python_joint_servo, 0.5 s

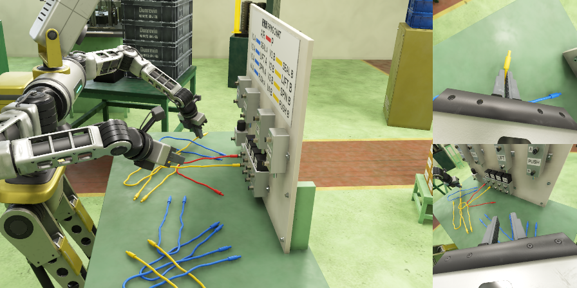R joints 92 106 -86 122 -51 46 -43, 392 -322 287, 59 62 -51, 72 -69 0, 26. L joints 88 62 -113 95 -125 63 94, 502 418 45, 33 34 -88, 72 -70 0, 4. Torso joints 412. Base. Camera 383 -1331 758, 10 91 -39, 99 -9 3
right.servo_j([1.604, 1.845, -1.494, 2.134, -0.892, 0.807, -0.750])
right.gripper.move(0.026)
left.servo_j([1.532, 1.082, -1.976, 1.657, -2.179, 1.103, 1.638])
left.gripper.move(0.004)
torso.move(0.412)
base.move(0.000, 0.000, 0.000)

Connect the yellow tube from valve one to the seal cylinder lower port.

right.servo_j([1.607, 1.844, -1.485, 2.133, -0.893, 0.815, -0.740])
left.servo_j([1.733, 0.995, -1.947, 1.873, -2.068, 1.260, 1.528])
left.gripper.move(0.000)
torso.move(0.409)
